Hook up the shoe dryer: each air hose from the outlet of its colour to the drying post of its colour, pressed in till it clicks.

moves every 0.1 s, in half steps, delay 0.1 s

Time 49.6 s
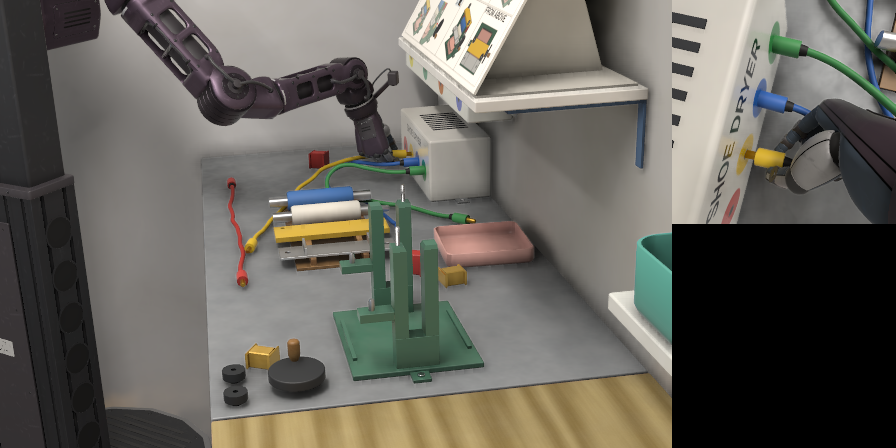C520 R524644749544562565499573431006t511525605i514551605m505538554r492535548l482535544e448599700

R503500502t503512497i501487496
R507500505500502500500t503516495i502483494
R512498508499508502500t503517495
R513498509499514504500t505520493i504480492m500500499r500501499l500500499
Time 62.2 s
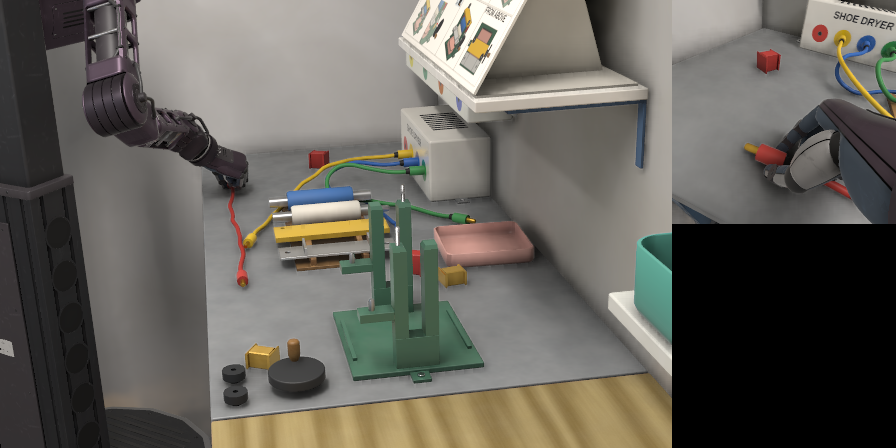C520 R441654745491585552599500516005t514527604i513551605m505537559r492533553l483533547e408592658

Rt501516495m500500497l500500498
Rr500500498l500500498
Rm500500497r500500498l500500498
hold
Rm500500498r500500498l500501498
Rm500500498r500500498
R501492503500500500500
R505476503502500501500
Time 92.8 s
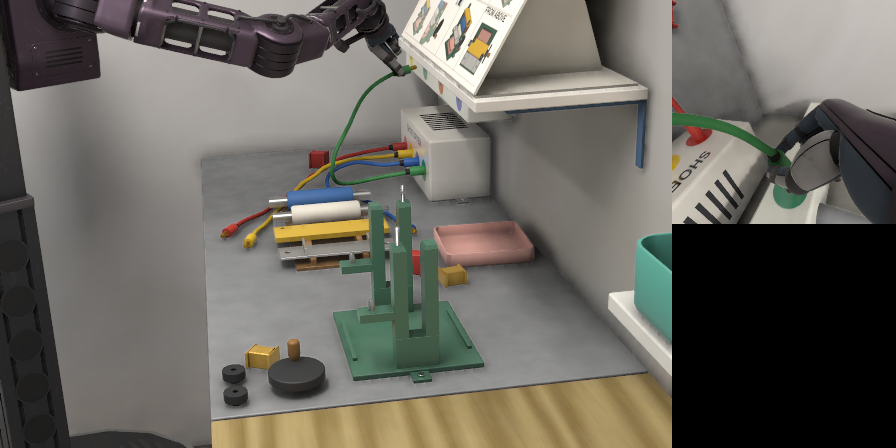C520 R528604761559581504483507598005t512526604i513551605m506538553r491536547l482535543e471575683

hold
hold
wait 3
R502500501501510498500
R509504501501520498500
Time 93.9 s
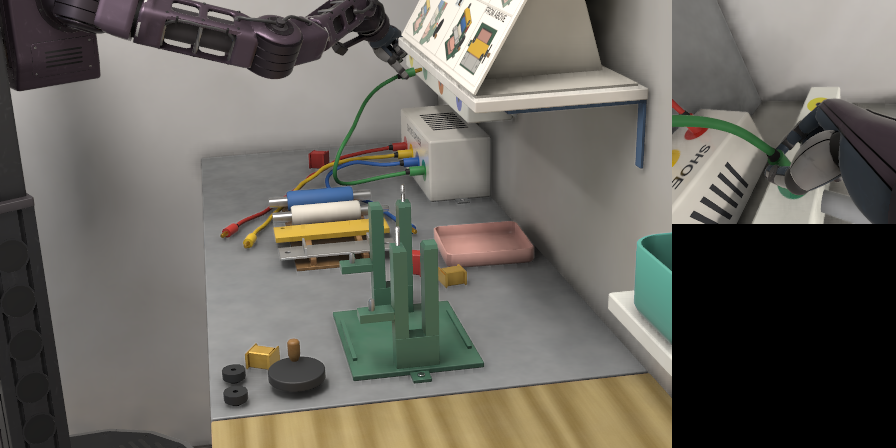C520 R530606761560580496498507600006t513526604i513551605m506538553r491536547l482535543e471576685

R508498503
R506498502
R503496502
hold
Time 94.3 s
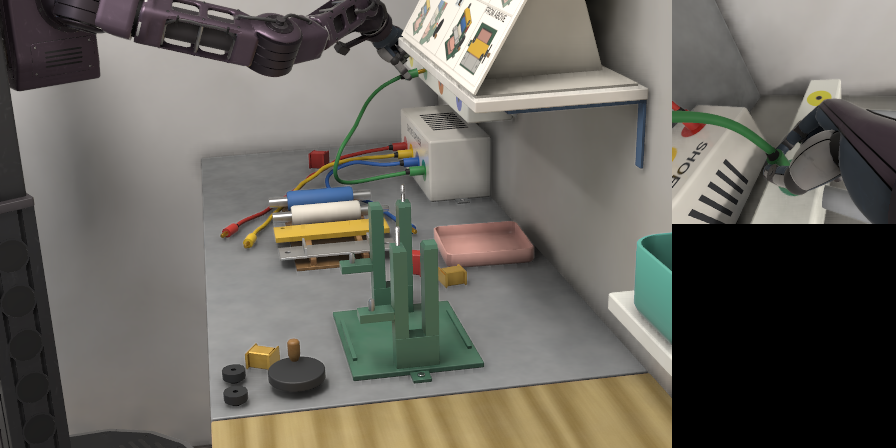C520 R532606761559580495499507600006t515526604i513550605m506538553r491536547l482535543e471575687

Rt502516495i502486495
hold
hold
R497500498
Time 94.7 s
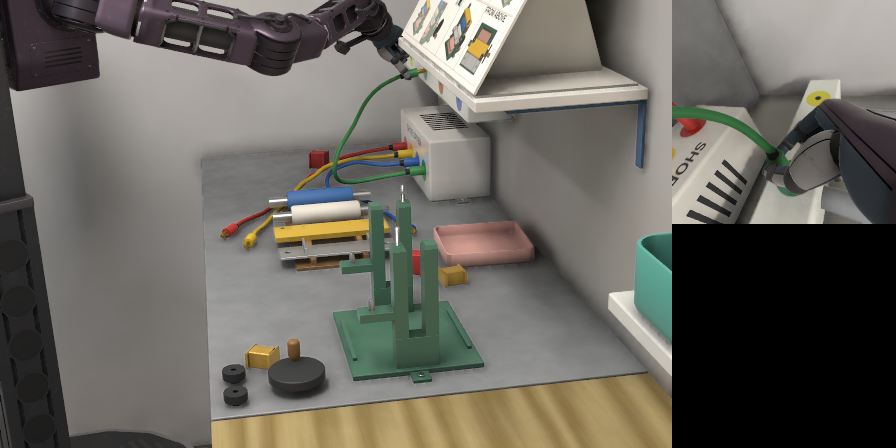C520 R532606761559580495499507600006t515526604i513550605m506538553r491536547l482535543e470575687

R491500499
R488500499
R486498500
R488498499
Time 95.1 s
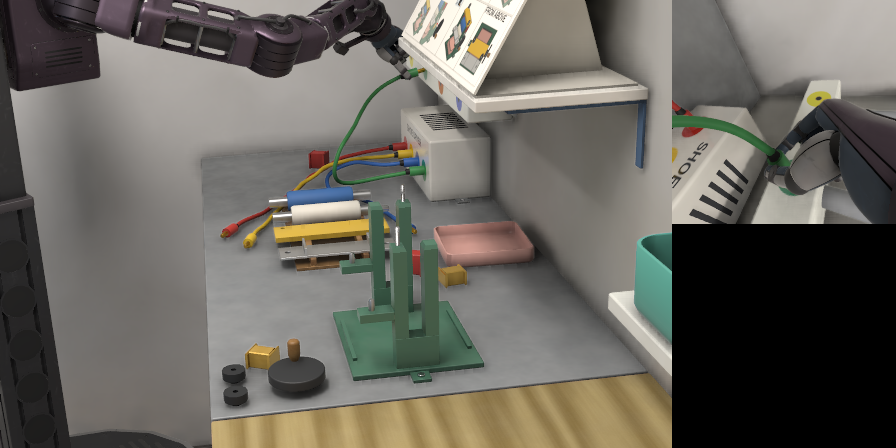C520 R531606761560580495499507600006t513526604i513550605m506538553r491536547l482535543e471576685

hold
hold
hold
hold
R498498503500504500500
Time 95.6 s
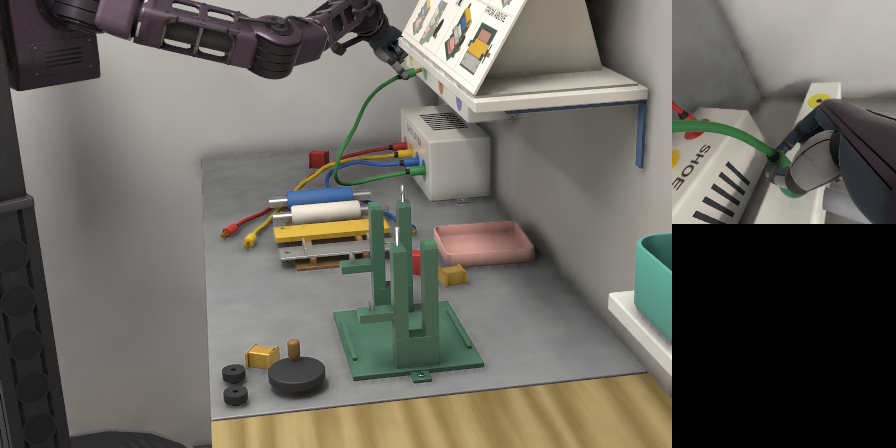C520 R530606761560580495499507600006t512526604i513550605m506538553r491536547l482535543e471576685

R499500504
R502500504500504500500
R505498503
R508496503
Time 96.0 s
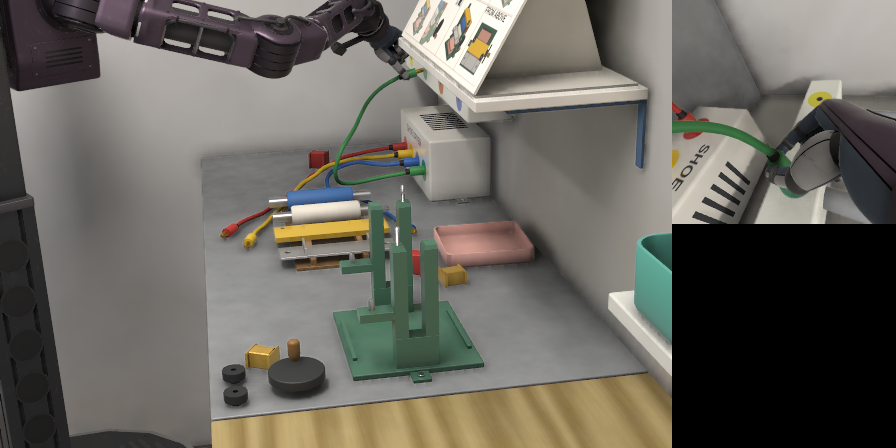C520 R531606761559580493501507600006t512526604i513550605m506538553r491536547l482535543e470575686

R508496503
R503498502
hold
hold
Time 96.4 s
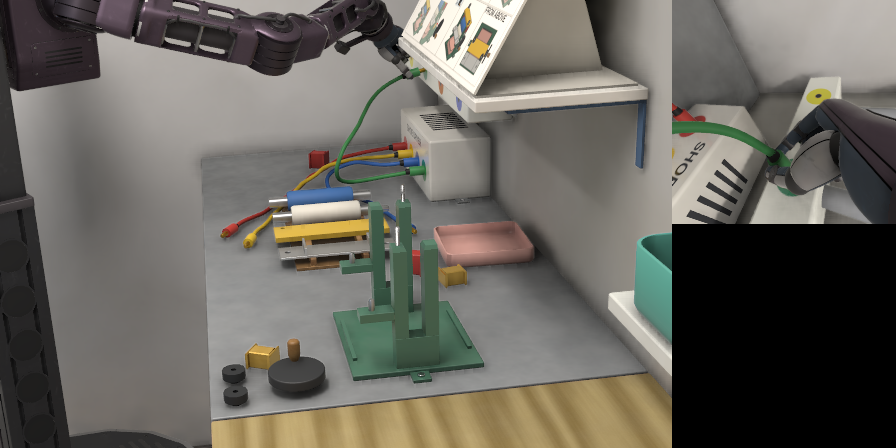C520 R532606762559580494501507600006t512526604i513551605m506538553r491536547l482535543e470575687

hold
R502494501t506520493i503482493
R506490502t508529486i506473486m500500501
R511488502500496500500t508532484i507470484
R517488500500490500500
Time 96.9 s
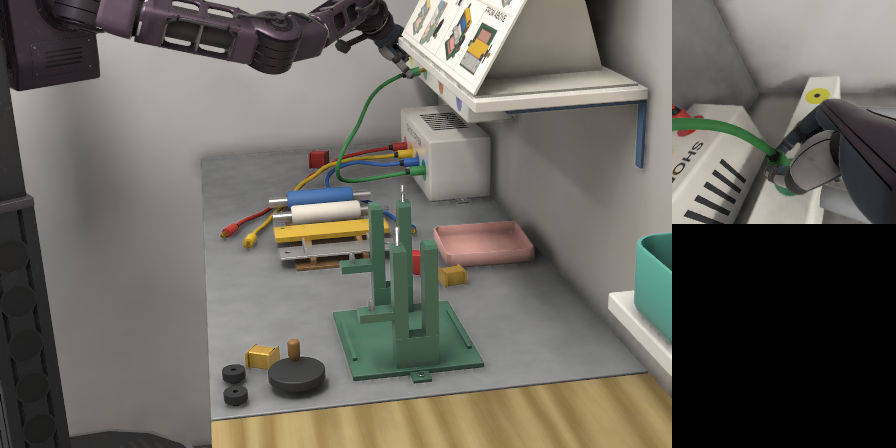C520 R533605762559580494500507600005t514527604i513550605m506538553r491536547l482535543e470574688

R522490496501486498500t505531484i507470483m500500499
R526492494501486498500
R525496493500488500500
R529494493500488500500
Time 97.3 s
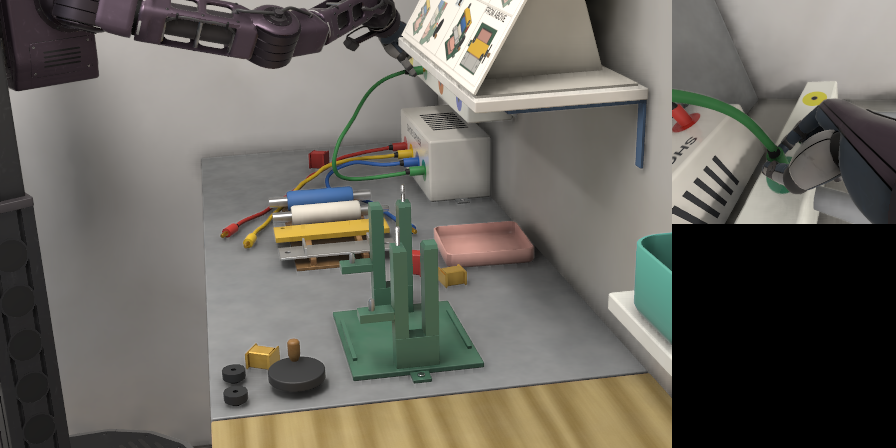C520 R535604762559581500489507599004t518528604i513551605m506538552r491536547l482535543e471572690

R529496493501490498500t499530485i506469482
R530498492501492498500
R526500494501496498500
hold
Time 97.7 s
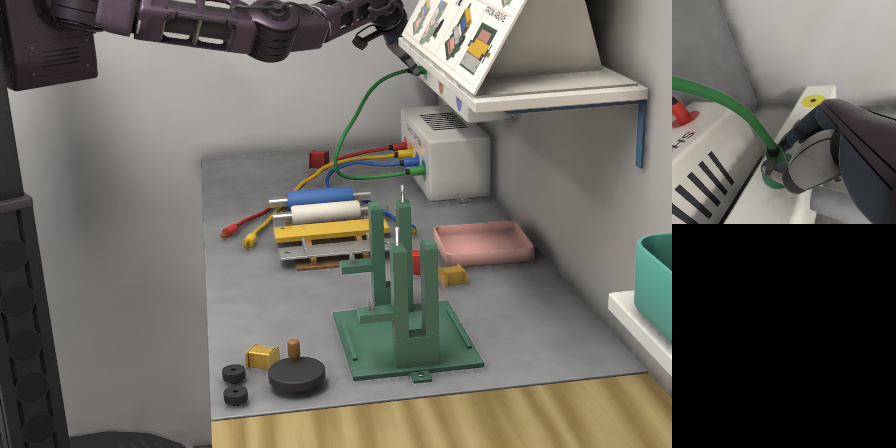C520 R537604762558581504483507598004t519528603i515551605m506538552r491536547l482535543e470570693

hold
hold
R513500495499512497500
R504502498501522496500
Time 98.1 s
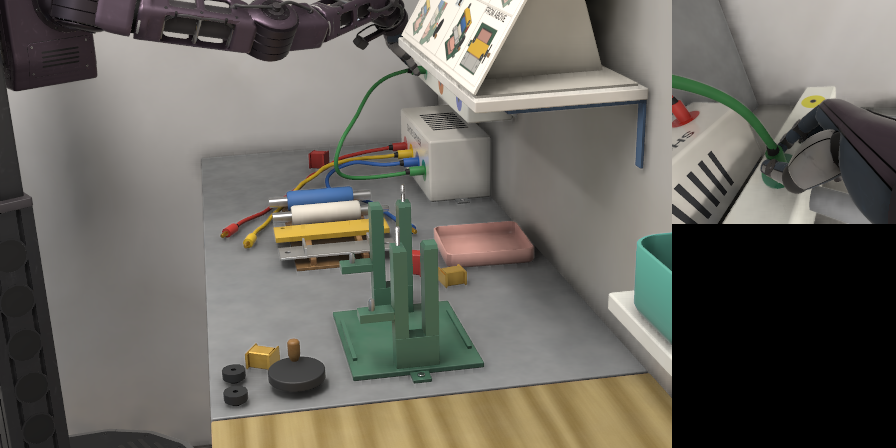C520 R536604762559581502487507599004t518528604i515551605m506538552r491536547l482535543e471570692

R496504499501528496500
R490504500502526497500
R491502499501518498500
Rt505531484
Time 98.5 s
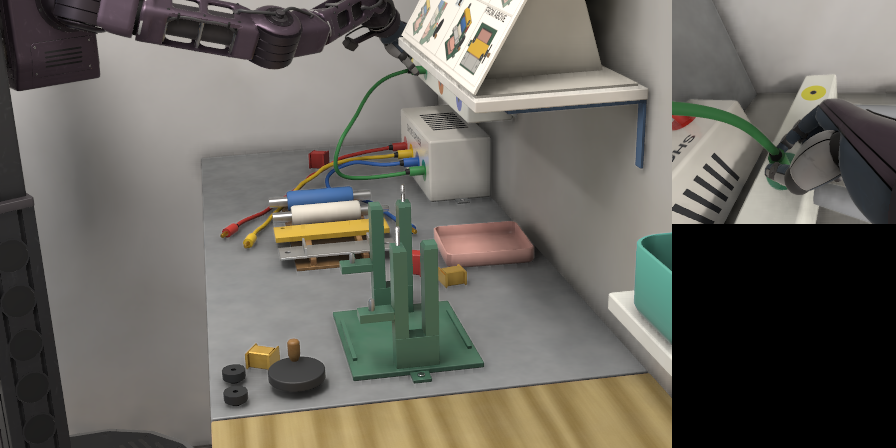C520 R535604762560580495500506600004t512527604i514550605m506538552r491536547l482535543e471573689

hold
hold
Rt504517494i502483493
Rt499500500i500499500
Rt500498500i500502500
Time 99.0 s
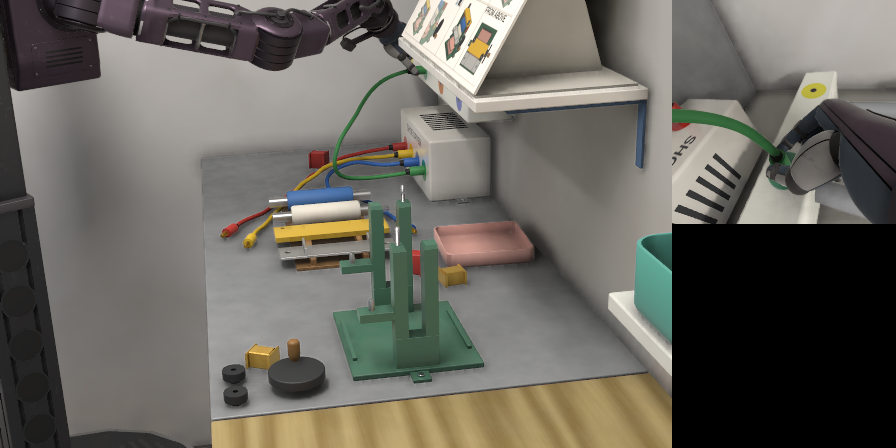C520 R535604762560580494501506600006t512526604i513551605m506538552r491536547l482535543e471573689

Rt501496500i501504500
Rt501495500i500505500m500499502r500500501l500500501
Ri500505499m500499505r500497503l501498502
Ri499503500r500498505l500498504
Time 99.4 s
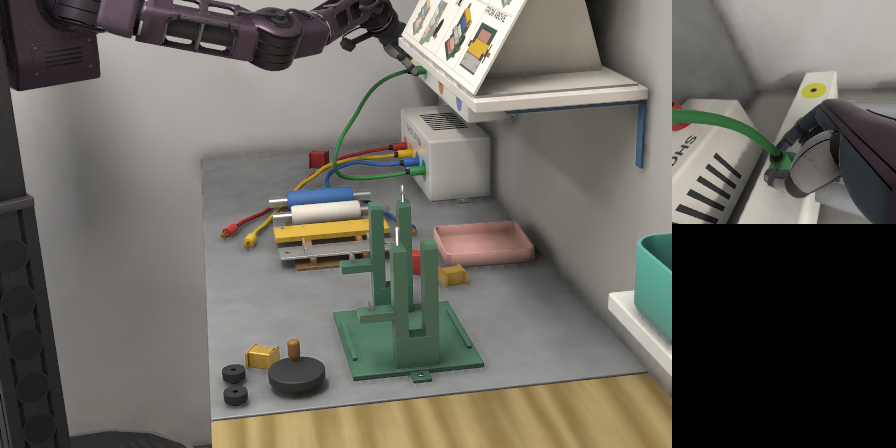C520 R535604762560580494501507600013t512522604i514557605m506537555r492535548l482534544e471573689

R496498502i499501500m500500505r500499503l500499503
Rm499500505r500500502
Rm499500504r500500502l500500501
R496496499m500500502l500500501
